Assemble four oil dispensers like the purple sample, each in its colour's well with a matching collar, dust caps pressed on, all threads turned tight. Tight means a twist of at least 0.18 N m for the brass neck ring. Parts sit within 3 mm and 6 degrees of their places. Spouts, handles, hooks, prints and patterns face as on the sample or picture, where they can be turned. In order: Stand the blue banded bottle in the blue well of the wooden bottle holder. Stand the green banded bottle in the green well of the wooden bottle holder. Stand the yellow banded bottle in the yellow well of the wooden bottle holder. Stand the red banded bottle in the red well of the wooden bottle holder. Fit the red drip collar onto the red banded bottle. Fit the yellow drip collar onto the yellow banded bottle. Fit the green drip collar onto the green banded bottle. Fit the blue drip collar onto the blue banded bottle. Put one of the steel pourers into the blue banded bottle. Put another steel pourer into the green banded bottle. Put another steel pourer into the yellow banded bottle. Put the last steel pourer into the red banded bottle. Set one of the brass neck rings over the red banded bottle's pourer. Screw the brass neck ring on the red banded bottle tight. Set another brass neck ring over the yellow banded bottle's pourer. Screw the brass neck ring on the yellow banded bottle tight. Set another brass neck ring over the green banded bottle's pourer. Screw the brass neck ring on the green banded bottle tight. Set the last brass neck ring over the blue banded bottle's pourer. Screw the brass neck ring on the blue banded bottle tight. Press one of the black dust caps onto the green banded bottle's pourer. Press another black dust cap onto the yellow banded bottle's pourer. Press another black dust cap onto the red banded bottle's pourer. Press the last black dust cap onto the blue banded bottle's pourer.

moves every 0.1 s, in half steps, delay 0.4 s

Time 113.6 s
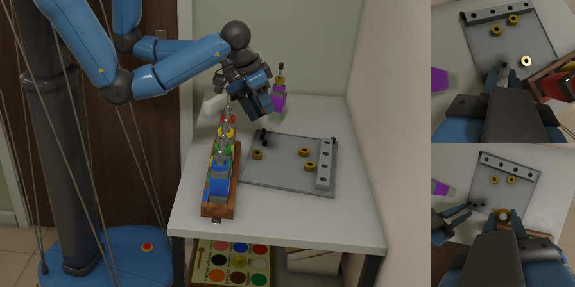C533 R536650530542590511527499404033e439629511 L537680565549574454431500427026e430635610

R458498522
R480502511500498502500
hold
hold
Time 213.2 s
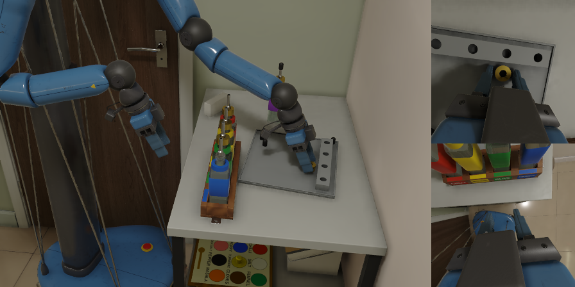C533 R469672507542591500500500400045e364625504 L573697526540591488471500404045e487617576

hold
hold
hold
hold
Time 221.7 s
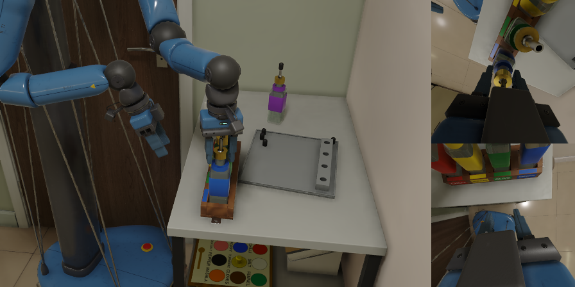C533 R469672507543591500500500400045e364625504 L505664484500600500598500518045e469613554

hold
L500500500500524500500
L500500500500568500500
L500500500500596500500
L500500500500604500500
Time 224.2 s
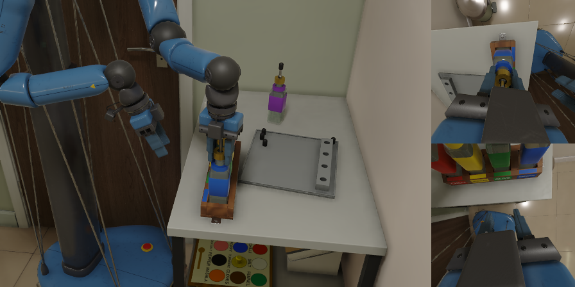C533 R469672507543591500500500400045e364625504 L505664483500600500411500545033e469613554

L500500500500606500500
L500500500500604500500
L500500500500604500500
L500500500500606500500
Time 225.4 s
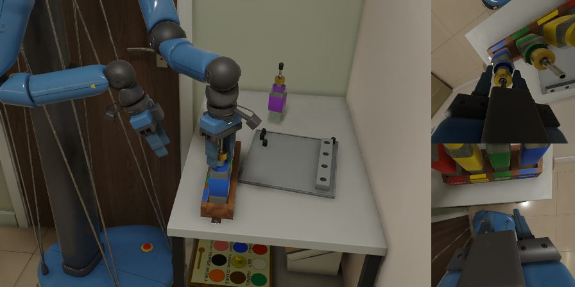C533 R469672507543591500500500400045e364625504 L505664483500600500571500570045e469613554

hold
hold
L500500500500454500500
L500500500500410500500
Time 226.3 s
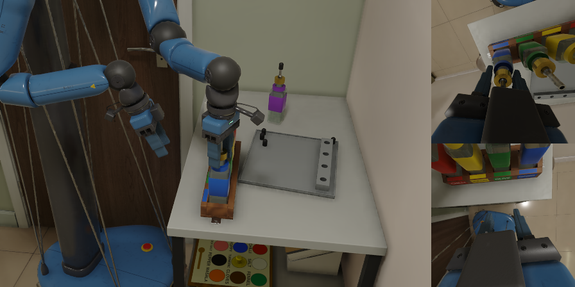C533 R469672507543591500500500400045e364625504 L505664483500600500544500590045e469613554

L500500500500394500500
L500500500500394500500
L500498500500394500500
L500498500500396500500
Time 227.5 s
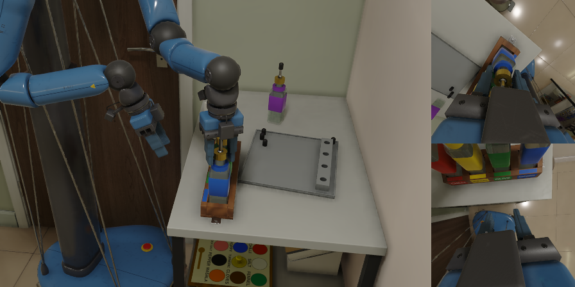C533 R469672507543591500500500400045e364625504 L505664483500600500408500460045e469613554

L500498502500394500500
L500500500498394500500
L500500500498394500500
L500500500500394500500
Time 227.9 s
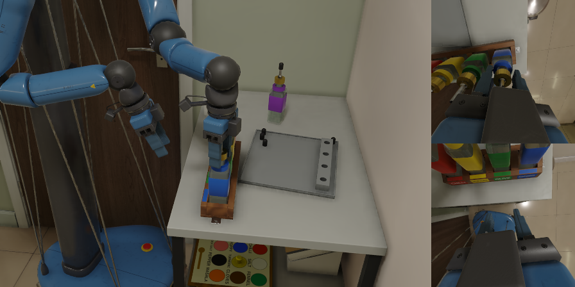C533 R469672507543591500500500400045e364625504 L505664483500600500466500406045e469613554

L500498500500396500500
L500498500500396500500
L500500500500394500476
L500498500500394500500
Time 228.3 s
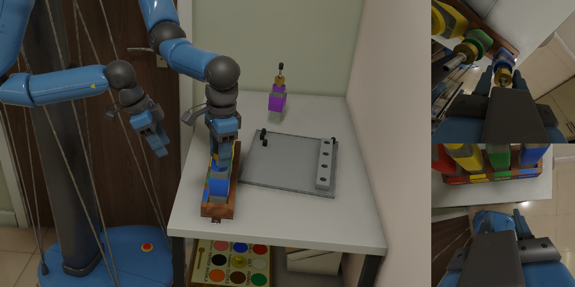C533 R469672507543591500500500400045e364625504 L505664484500600500545500411045e469613554

L500498500500402500500
L500500500500440500500
L500500500500488500500
L500500500500542500500
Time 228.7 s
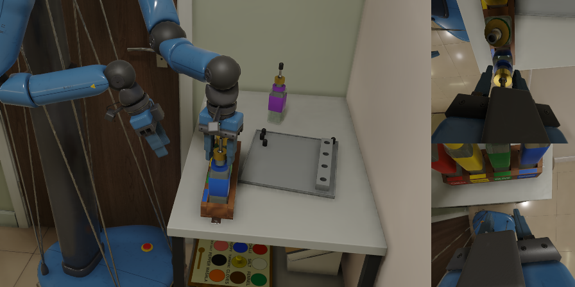C533 R469672507543591500500500400045e364625504 L505664483500600500596500471045e469613554

L500500500500586500500
L500500500500604500500
L500500500500606500500
L500500500500604500500
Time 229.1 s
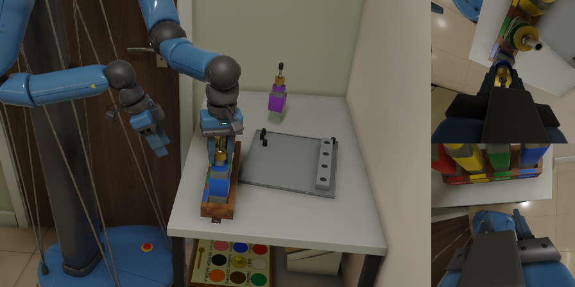C533 R469672507543591500500500400045e364625504 L505664483500600500599500516033e469613554

L500500500500604500500
L500500500500606500500
L500500500500606500500
L500500500500606500500
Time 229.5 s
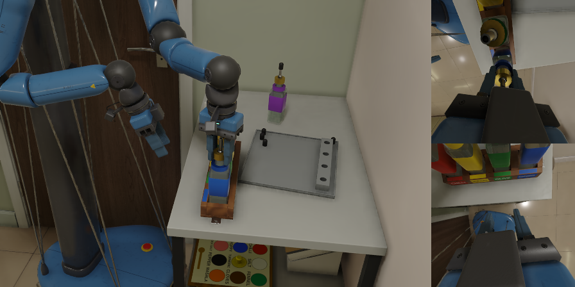C533 R469672507543591500500500400045e364625504 L505664483500600500584500446033e469613554

L500500500500606500500
L500500500500606500500
L500500500500606500500
L500500500500604500500
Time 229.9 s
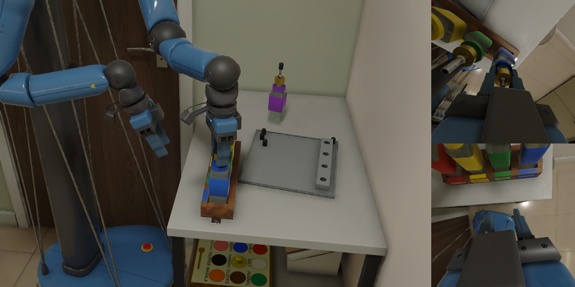C533 R469672507543591500500500400045e364625504 L505664483500600500519500402033e469613554

L500500500500604500500
L500500500500606500500
L500500500500606500500
L500500500500606500500
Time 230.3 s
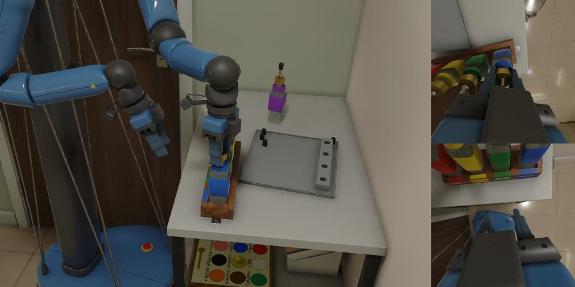C533 R469672507543591500500500400045e364625504 L505664483500600500442500419033e469613554

L500500500500606500500
L500500500500606500500
L500500500500606500500
L500500500500606500500
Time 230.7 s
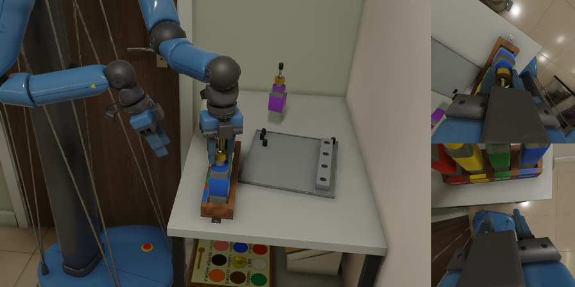C533 R469672507543591500500500400045e364625504 L505664484500600500401500486033e469613554

L500500500500604500500
L500500500500604500500
L500500500500606500500
L500500500500606500500
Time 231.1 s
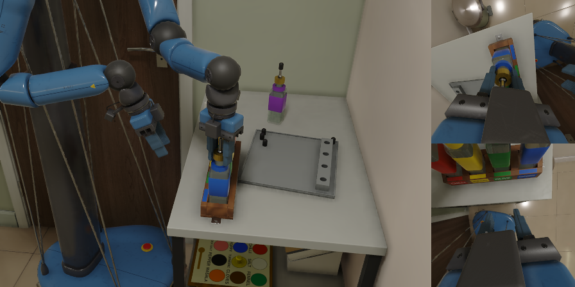C533 R469672507543591500500500400045e364625504 L505664484500600500422500563033e469613554

L500500500500606500500
L500500500500606500500
L500500500500598500512
L500500500500560500500
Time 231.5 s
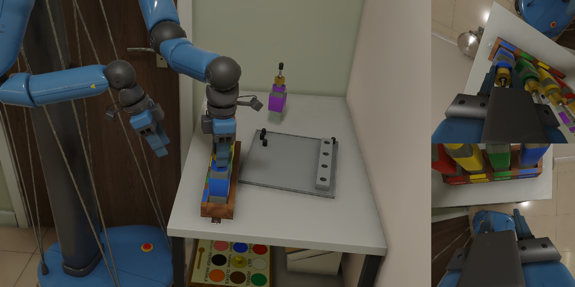C533 R469672507543591500500500400045e364625504 L505664483500600500492500600033e469613554

L500500500498520500500
hold
L500500502
hold
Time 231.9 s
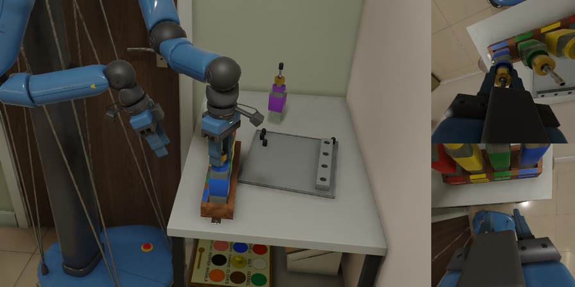C533 R469672507543591500500500400045e364625504 L505664483500600500565500576033e469613554

hold
hold
L500498500500454500500
L500498500500410500500
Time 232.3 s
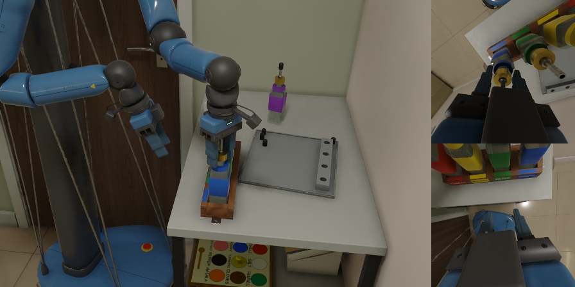C533 R469672507543591500500500400045e364625504 L505664484500600500572500570045e469613554

L500500500500396500500
L500500500500396500500
L500498500500394500500
L500498500500394500500
L498498500500394500500
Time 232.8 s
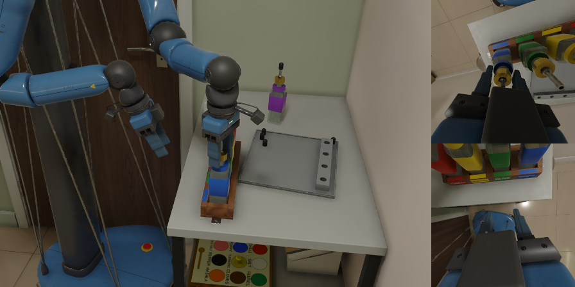C533 R469672507543591500500500400045e364625504 L505664484500600500544500590045e469613554

L498500500500396500500
L500500500500396502500
L500500500500394502500
L500498502500394500500
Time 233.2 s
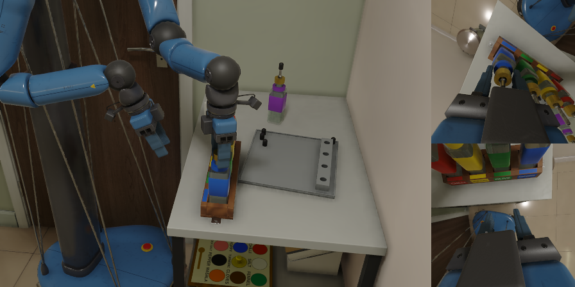C533 R469672507543591500500500400045e364625504 L505664483500600500465500594045e469613554

L500498502500396500500
L500500500500396500500
L500500500500394500500
L500498500500394500500
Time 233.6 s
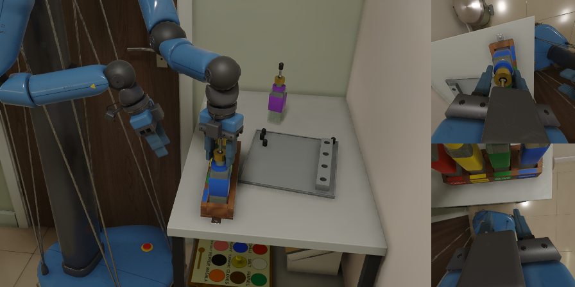C533 R469672507543591500500500400045e364625504 L505664483500600500408500539045e469613554

L500498500500394500500
L500498500500394500500
L500500500500396500500
L500500500500396500500
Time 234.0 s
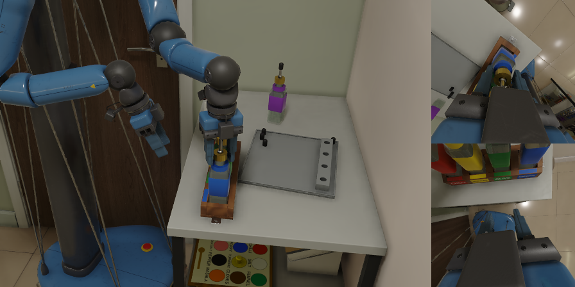C533 R469672507543591500500500400045e364625504 L505664484500600500408500460045e469613554

L500500500500394500500
L500498500498394500500
L500498500498394500500
L500500502500394500500
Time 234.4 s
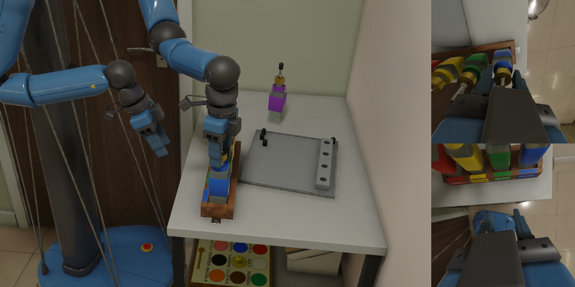C533 R469672507543591500500500400045e364625504 L505664483500600500466500406045e469613554

L500500500500396500500
L500498500500396500500
L500498500500394500476
L500500500500394500500
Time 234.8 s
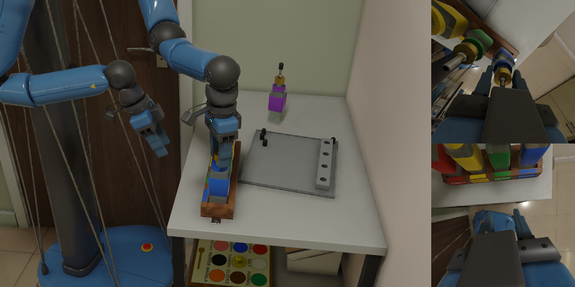C533 R469672507543591500500500400045e364625504 L505664483500600500545500411045e469613554

L500500500498402500500
L500498500498440500500
L500500502500488500500
L500500500500542500500
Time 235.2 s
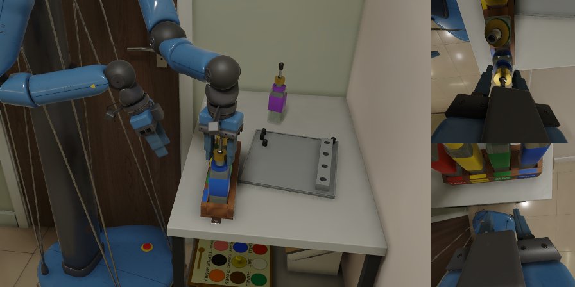C533 R469672507543591500500500400045e364625504 L505664483500600500596500471045e469613554

L500500500500586500500
L500500500500602500500
L500500500500606500500
L500500500500606500500
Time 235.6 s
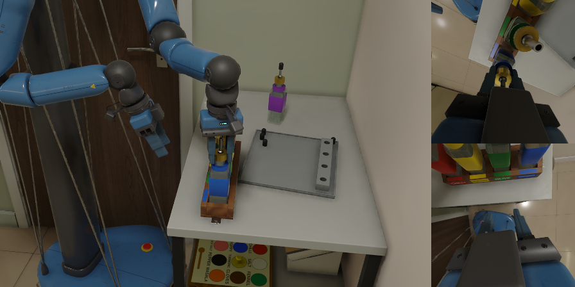C533 R469672507543591500500500400045e364625504 L505664484500600500599500516033e469613554

L500500500500606500500
L500500500500606500500
L500500500500604500500
L500500500500604498500
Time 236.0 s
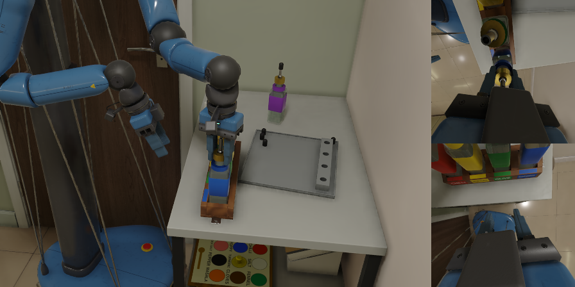C533 R469672507543591500500500400045e364625504 L505664484500600500584500446033e469613554

L500500500500606498500
L500500500500606500500
L500500500500606500500
L500500500500606500500
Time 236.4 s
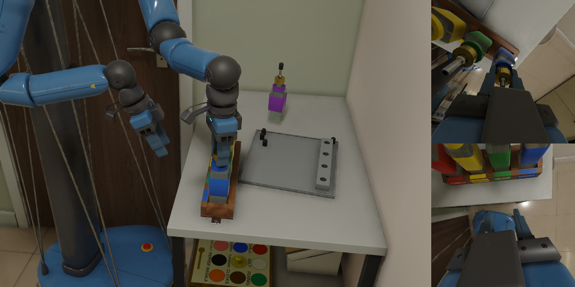C533 R469672507543591500500500400045e364625504 L505664484500600500519500402033e469613554

L500500500500606500500
L500500500500606500500
L500500500500604500500
L500500500500606500500
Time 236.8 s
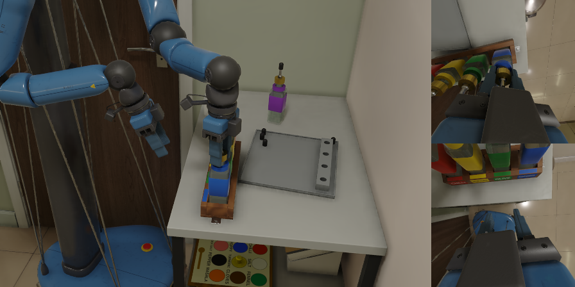C533 R469672507543591500500500400045e364625504 L505664484500600500442500419033e469613554

L500500500500606500500
L500500500500606500500
L500500500500604500500
L500500500500604500500
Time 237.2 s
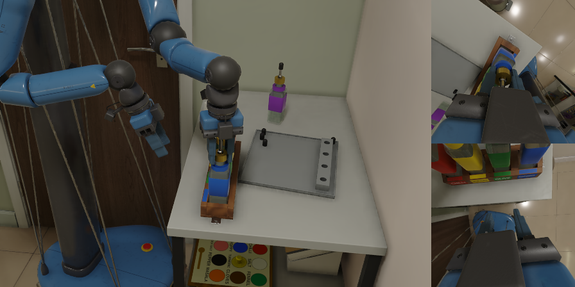C533 R469672507543591500500500400045e364625504 L505664484500600500401500486033e469613554

L500500500500606500500
L500500500500606500500
L500500500500606500500
L500500500500606500500
